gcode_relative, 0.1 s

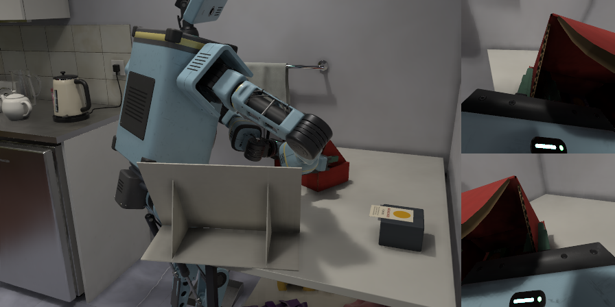R 467 -314 107, 99 3 -15, 3 -100 -2, 2. L 455 -111 104, 99 7 -14, 7 -100 1, 22. Base. Camera -614 -1395 641, 49 81 -32, 85 -52 -3

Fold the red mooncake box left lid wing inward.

T1 G91 G1 X0.0 Y0.0 Z0.0 A0.0 B0.0 C0.0 S0.0
T2 G91 G1 X-21.8 Y-2.0 Z2.6 A0.0 B0.0 C0.0 S22.2
